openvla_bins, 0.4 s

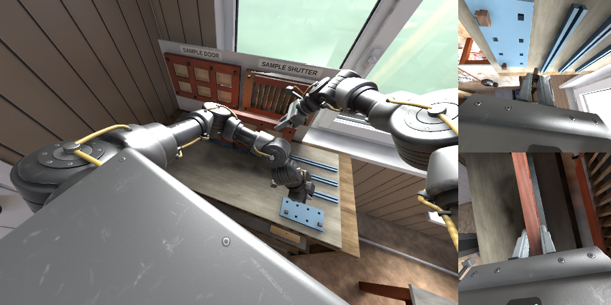R 214 -118 665, -47 36 81, 36 -76 54, 22. L 321 171 613, 66 50 57, 38 -87 33, 13. Base. Head 34 54. Camera 709, 0 -58 -81

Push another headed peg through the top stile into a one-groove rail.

128 128 128 128 128 128 0 113 92 126 179 158 112 0 128 128 128 128 128
